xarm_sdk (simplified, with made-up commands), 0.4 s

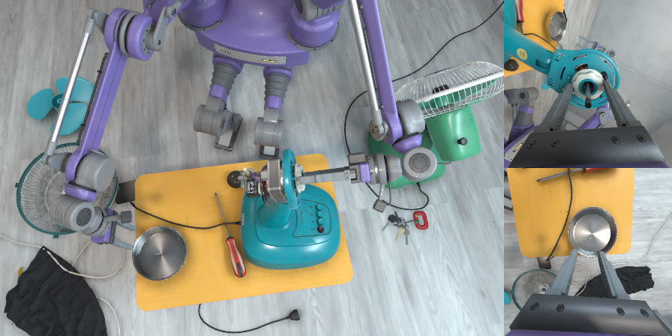R 634 -187 493, -6 25 -97, 97 23 0, 40. L 453 239 726, 23 -93 -28, 53 -12 84, 60. Camera 810 194 1548, -39 -9 -92, -22 97 0
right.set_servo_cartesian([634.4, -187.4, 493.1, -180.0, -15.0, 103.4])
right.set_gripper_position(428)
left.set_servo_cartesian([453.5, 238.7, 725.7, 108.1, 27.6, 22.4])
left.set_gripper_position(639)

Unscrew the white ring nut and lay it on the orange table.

right.set_servo_cartesian([634.3, -187.4, 493.2, -180.0, -14.9, 103.4])
left.set_servo_cartesian([453.5, 238.7, 727.7, 130.4, 64.8, 51.3])
left.set_gripper_position(533)
